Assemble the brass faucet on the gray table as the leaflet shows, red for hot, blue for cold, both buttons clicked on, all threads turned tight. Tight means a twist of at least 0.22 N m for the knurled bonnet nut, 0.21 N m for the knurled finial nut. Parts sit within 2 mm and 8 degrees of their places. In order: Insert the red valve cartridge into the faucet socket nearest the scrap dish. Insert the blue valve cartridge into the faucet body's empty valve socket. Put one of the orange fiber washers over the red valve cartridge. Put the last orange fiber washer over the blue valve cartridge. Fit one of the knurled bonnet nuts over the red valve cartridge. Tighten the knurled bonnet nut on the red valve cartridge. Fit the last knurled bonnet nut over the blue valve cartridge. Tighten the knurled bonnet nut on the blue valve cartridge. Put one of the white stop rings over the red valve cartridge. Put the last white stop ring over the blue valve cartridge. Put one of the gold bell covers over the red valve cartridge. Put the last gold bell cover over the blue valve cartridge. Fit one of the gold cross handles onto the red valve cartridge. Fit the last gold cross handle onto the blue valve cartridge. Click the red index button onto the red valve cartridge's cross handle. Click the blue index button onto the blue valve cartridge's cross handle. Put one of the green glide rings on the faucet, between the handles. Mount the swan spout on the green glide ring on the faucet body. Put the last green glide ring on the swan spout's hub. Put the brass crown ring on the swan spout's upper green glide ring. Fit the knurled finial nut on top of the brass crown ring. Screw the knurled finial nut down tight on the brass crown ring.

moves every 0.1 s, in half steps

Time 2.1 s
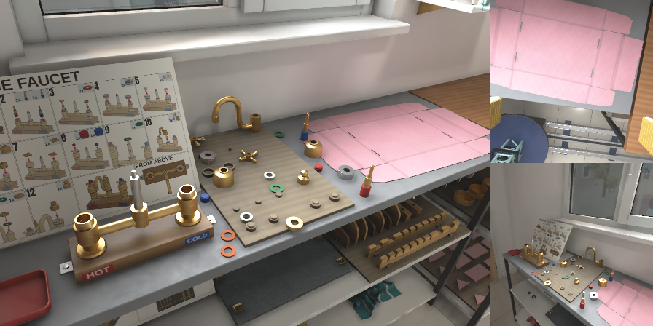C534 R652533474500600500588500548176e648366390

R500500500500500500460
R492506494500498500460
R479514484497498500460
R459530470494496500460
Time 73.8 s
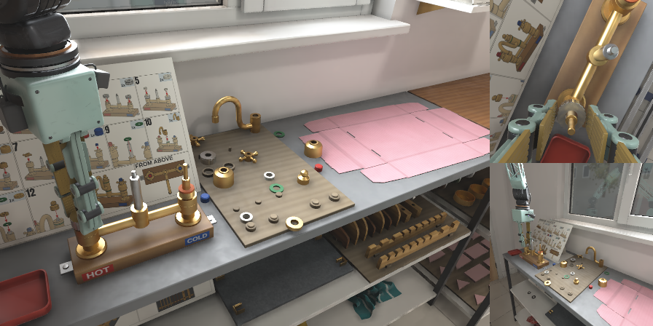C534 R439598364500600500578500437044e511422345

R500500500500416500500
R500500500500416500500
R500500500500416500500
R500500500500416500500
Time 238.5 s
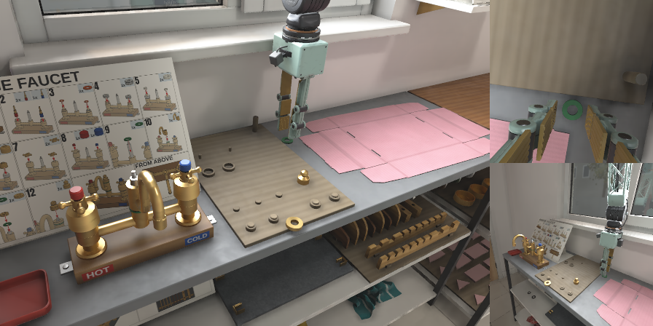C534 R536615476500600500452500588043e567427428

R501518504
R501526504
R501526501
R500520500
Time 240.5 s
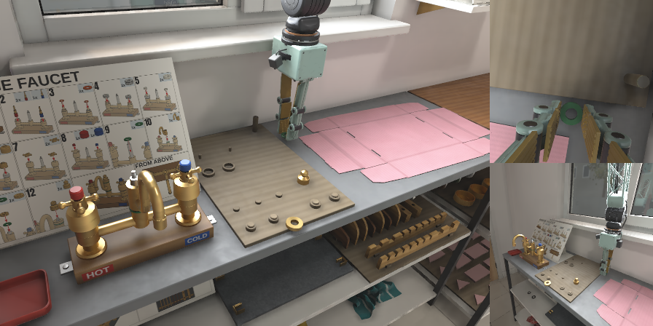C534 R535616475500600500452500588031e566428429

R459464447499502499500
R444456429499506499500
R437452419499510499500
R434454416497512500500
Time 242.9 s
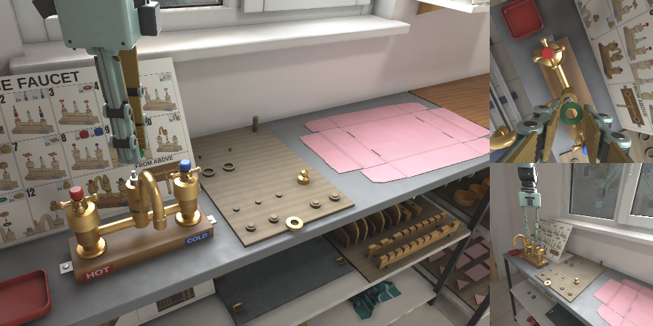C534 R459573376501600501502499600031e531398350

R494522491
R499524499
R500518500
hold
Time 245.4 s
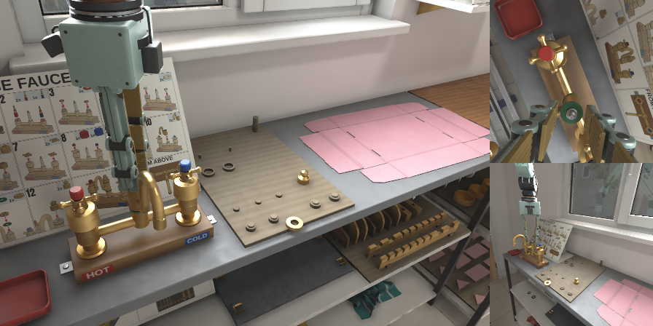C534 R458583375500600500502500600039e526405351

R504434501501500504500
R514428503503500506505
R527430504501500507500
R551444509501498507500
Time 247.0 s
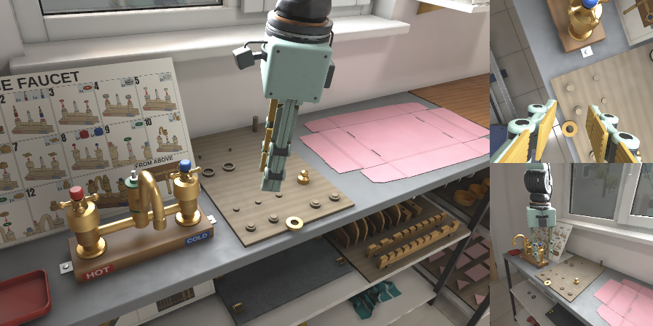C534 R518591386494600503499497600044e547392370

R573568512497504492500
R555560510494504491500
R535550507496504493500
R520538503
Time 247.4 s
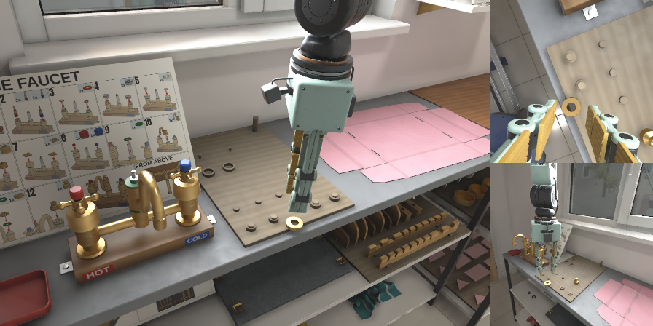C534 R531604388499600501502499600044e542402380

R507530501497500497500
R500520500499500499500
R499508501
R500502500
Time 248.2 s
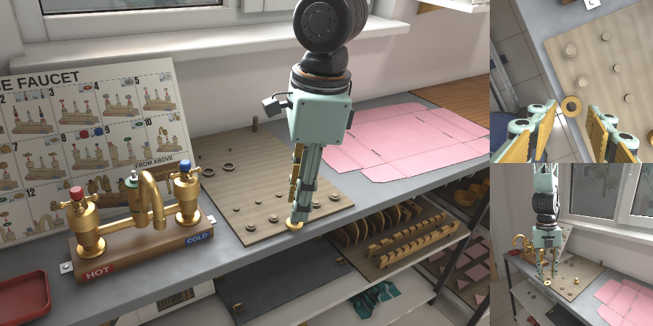C534 R531610388500600500502500600044e539407383

R500528500
R499532499
R500532500
R499528501
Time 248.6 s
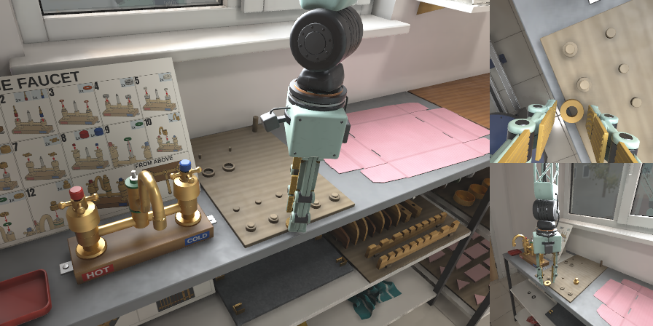C534 R531617388500600500502500600044e535413386

R499518501
R500512500
hold
hold
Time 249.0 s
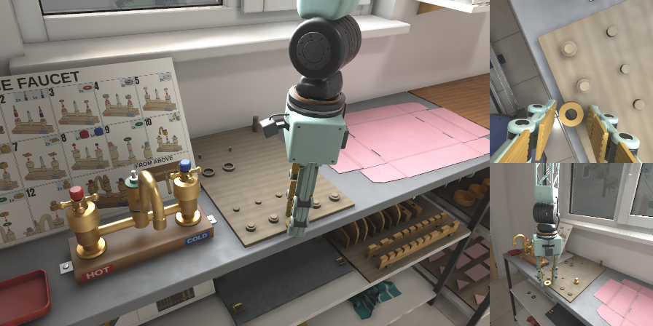C534 R531619388500600500502500600044e534416387

hold
R500500500500500500485
hold
hold
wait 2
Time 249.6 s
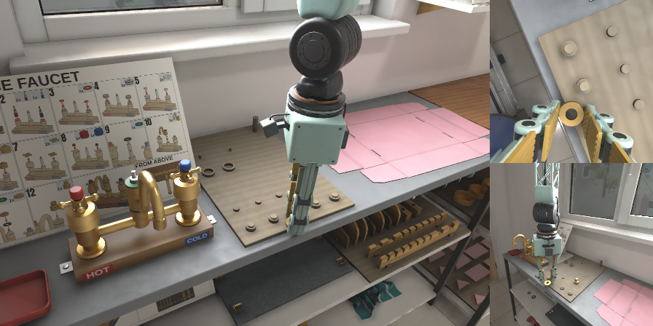C534 R531619388500600500502500600034e534416387

hold
R500500500500500500494
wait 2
R500482500
R497460500
R486432497503500503500
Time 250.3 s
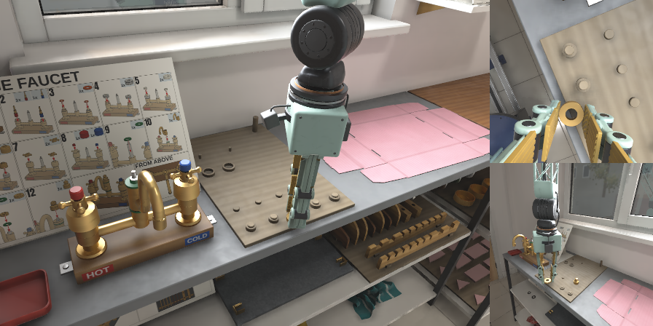C534 R531613388499600500502500600034e536412385

R469416494504500504500
R449412488503498503500
R432418488
R417430487499500499500
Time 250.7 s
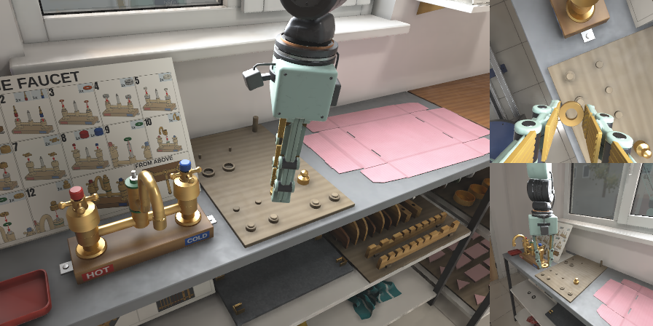C534 R519596386497600502501498600034e543397373

R408436484
R405442481497500500500
R403446481497500500500
R400452481497500500500
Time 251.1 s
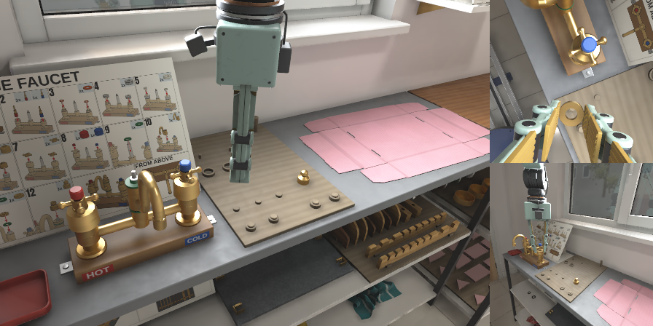C534 R500583382499600501502499600034e543391361

R397458484497502500500
R395460483497502500500
R397462481497502500500
R397468481
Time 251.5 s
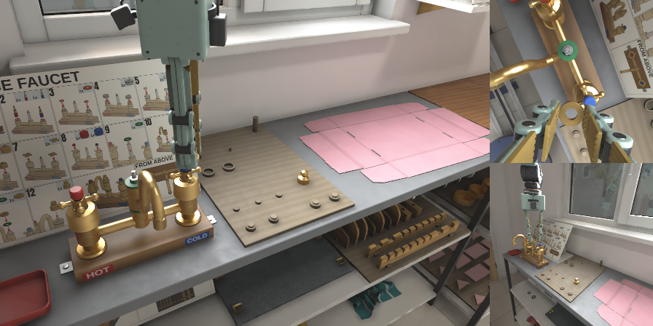C534 R478575378502600500503500600034e539392354

R398472483499500501500
R411482484500500503500
R427492488500498506500
R453508493
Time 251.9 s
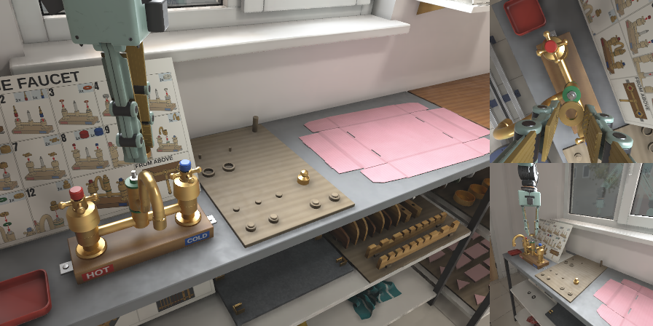C534 R460571375502600500502500600034e532397350

R475518497500498506500
R492524500
R499524501
R501518501
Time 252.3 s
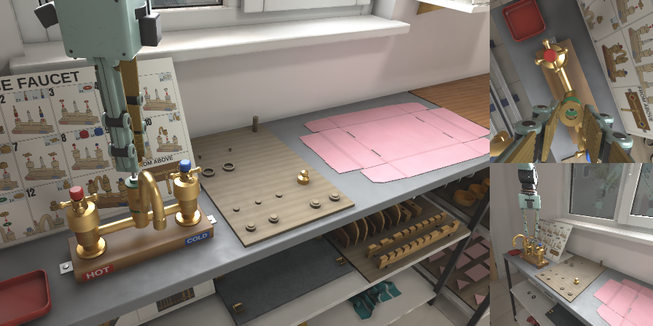C534 R458576375500600500502500600034e530400350

hold
hold
hold
R500514500
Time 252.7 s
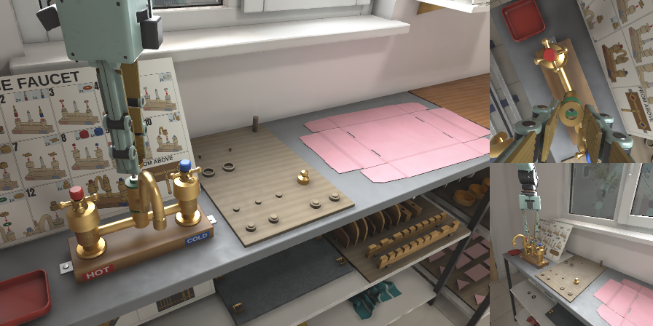C534 R459576375500600500502500600034e529400351

R500526500
R499532499
R500524500
R500520500
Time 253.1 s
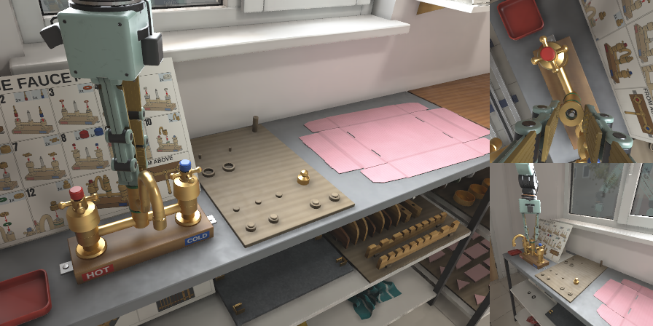C534 R458582375500600500502500600034e527404352

R500518500
R500510500
hold
hold
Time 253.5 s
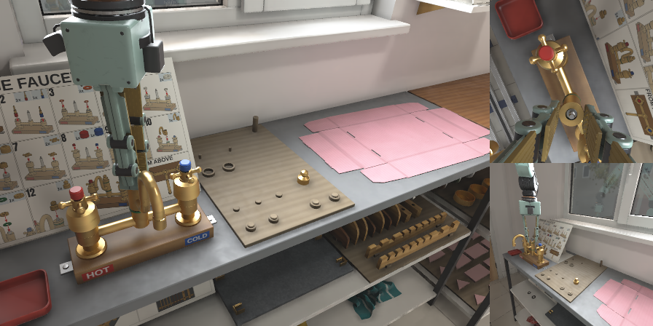C534 R459584375500600500502500600034e525405352

hold
R500500500500500500510
R500500500500500500507
hold
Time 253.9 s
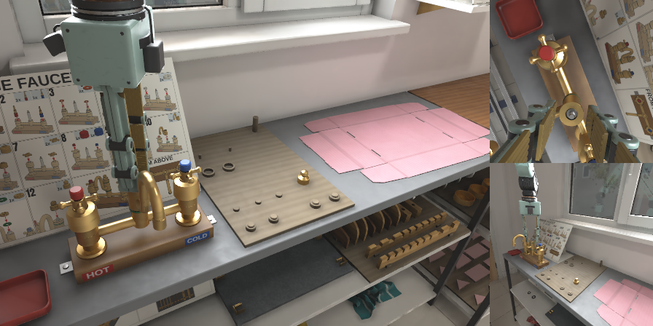C534 R459584375500600500502500600041e525405352

hold
R500492500
R500476500
R506464503
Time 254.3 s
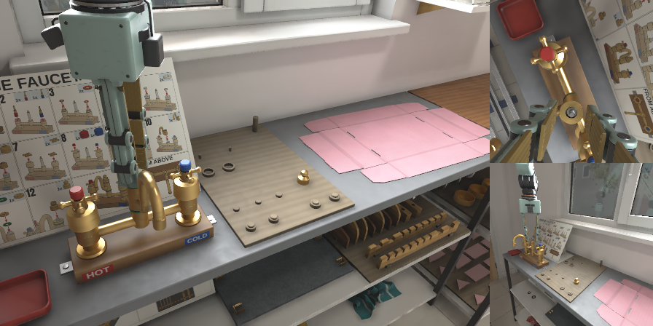C534 R458581375500600500502500600041e527404352

R514460509
R532468521500498500500
R556478534500496500500
R578492544499492499497
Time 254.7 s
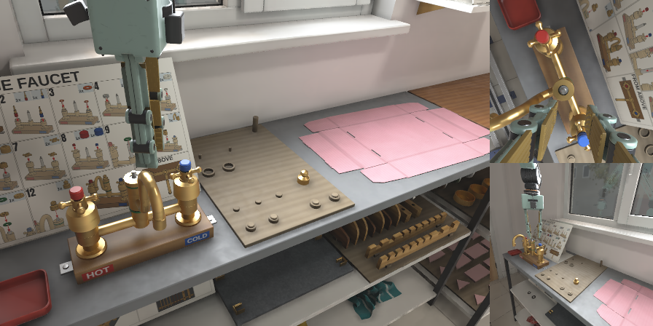C534 R467575380499600500500500600041e533397353

R586502553500486497500
R592508556500482497500
R592514556501482499500
R592518556501482499500
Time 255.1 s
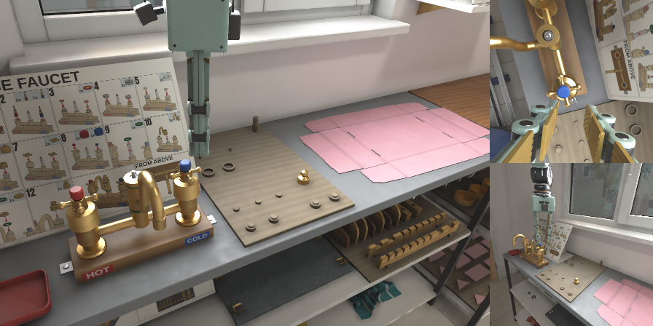C534 R486577392498600500487500599038e542393362

R590520554500482497500
R590524554501482496500
R590526554501482496500
R590528554501482496500
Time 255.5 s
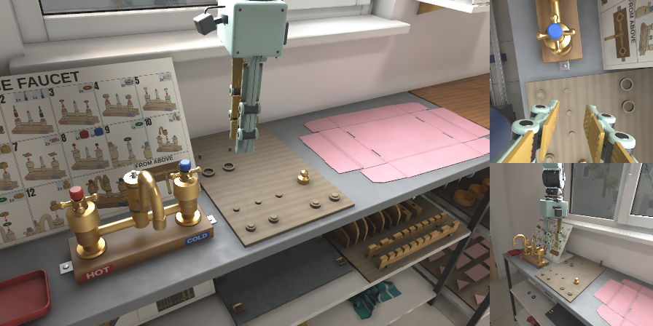C534 R505582403499600499474500597038e549392373

R590530554500482497500
R587532554501480499500
R587536551503480497500
R586540550503482497500
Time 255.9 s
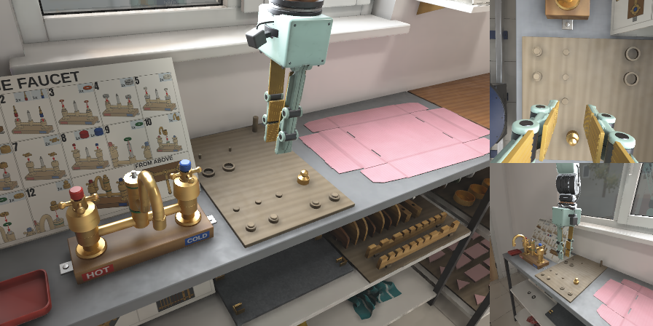C534 R524589415499600499460500592038e556394386

R583544550503484497500
R578550547503486497500
R565556540501490499500
R548556529
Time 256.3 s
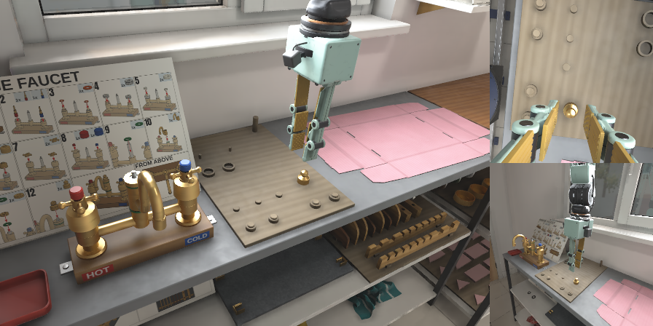C534 R539600424499600499452500588038e561401400

R527552516503498497500
R510542507
R501532501
R500520500
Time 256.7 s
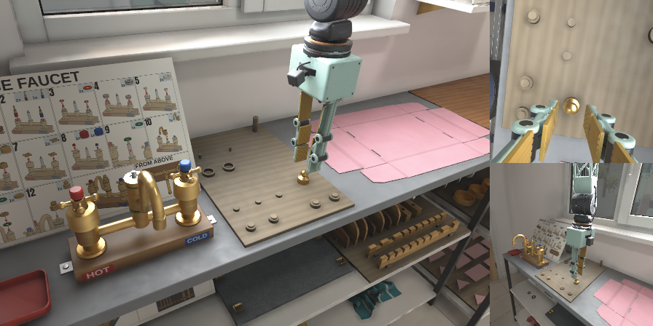C534 R541608426500600500452500588038e559408406

hold
R500502500
hold
hold
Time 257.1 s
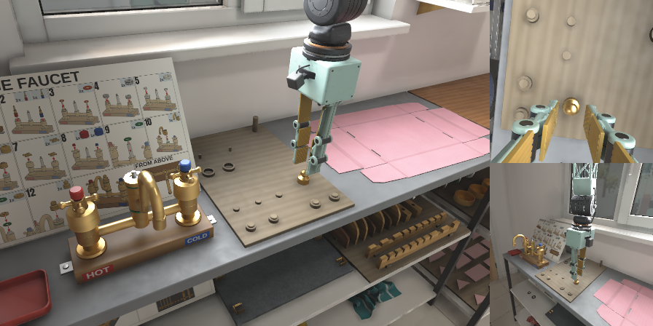C534 R541609426500600500452500588038e558409407

R500508500
R500518500
R499528499
R499532499
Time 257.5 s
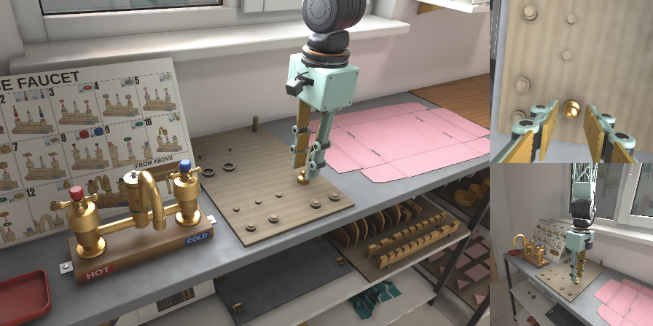C534 R541613425500600500452500588038e556412408

R500532500
R500528500
R500518500
R499512501
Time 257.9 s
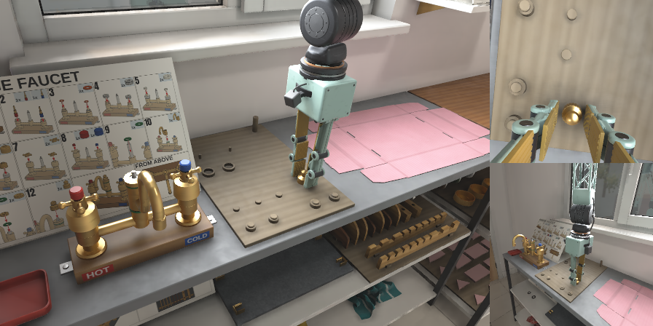C534 R541618425500600500452500588038e554417411

hold
R500502500
hold
R500500500500500500481
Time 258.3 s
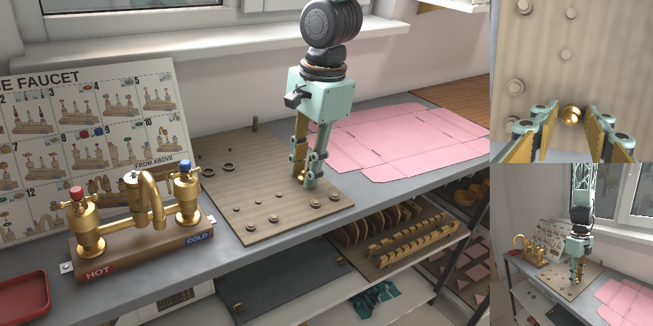C534 R541619425500600500452500588038e554418411

hold
hold
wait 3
R500500500500500500490
hold
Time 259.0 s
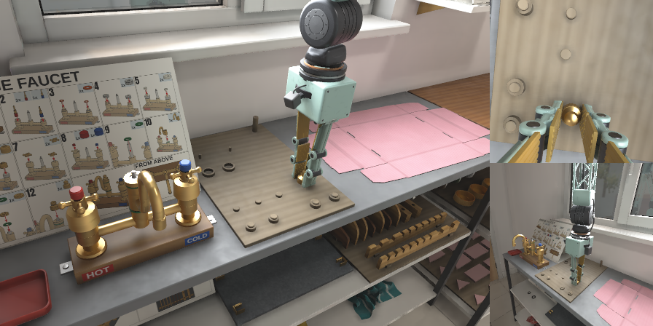C534 R541619425500600500452500588026e554418411

hold
hold
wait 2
R500486500
R499472499
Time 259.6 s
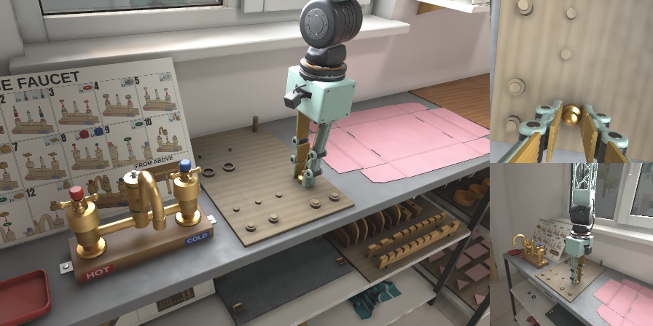C534 R541618426500600500452500588026e554417411

R486462491501496501500
R470460481501492501500
R449452469501484501500
R432442457501478501500
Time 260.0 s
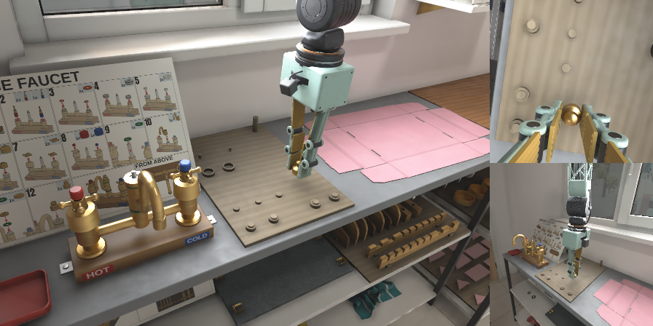C534 R535609422499600502447498585026e554409403

R421440452500470500500
R417442450499466499500
R414442450497464500500
R414444447497464500500
